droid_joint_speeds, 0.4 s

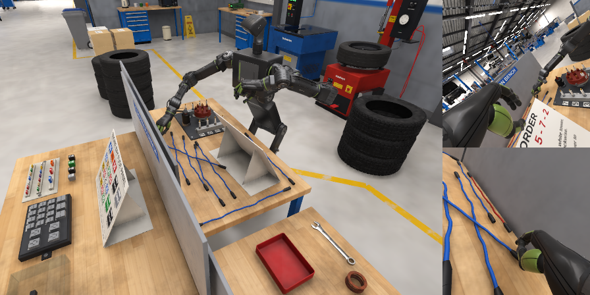R joints 55 40 -69 78 36 -34 37, 644 -202 863, 25 8 -96, 93 24 26, 3, tips 25 79 95, 21 97 126, 4 97 125, -10 40 66, -21 39 59. L joints 85 78 -62 106 133 -59 -38, 440 248 1203, 20 -41 -89, -40 79 -45, 26, tips 15 -26 124, 24 -67 125, 6 -67 125, -10 -40 66, -21 -39 60. Torso joints 457. Base. Camera 1277 967 1708, -56 -58 -59, -72 70 0

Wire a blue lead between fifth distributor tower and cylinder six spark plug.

[0.12, -0.04, -0.07, -0.09, 0.23, -0.09, -0.15, 0.64, -0.025, -0.133, 0.073, 0.008, -0.027, 0.001, 0.008, -0.030, 0.001, 0.000, 0.000, 0.000, 0.000, 0.000, 0.000, 0.00, 0.00, 0.00, 0.00, 0.00, 0.00, 0.00, 0.72, 0.000, 0.000, 0.000, 0.000, 0.000, 0.000, 0.000, 0.000, 0.000, 0.000, 0.000, 0.000, 0.000, 0.000, 0.000, 0.000, 0.000, 0.000, 0.000]
